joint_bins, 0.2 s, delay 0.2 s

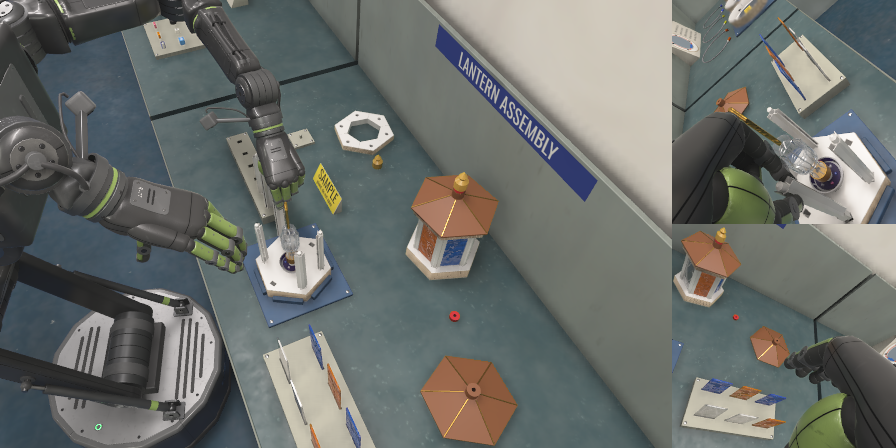R joints 1 126 22 123 106 -59 46, 400 -286 1201, 0 0 -100, 100 0 0, 96, tips 15 -12 123, 21 106 124, 4 106 125, -13 107 122, -28 104 102. L joints 89 30 -102 92 100 -38 -17, 496 4 940, 2 -5 -100, -29 96 -6, 0, tips 15 -36 124, 17 -55 125, 7 -45 63, -10 -43 56, -22 -42 51. Torso joints 447. Base. Camera 547 -664 1731, 6 60 -80, 100 -10 0

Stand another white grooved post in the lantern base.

129 129 130 125 132 126 125 255 128 128 128 128 128 128 128 128 128 128 128 128 128 128 128 134 127 121 129 133 132 129 0 128 128 128 128 128 128 128 128 128 128 128 128 128 128 128 123 128 128 128
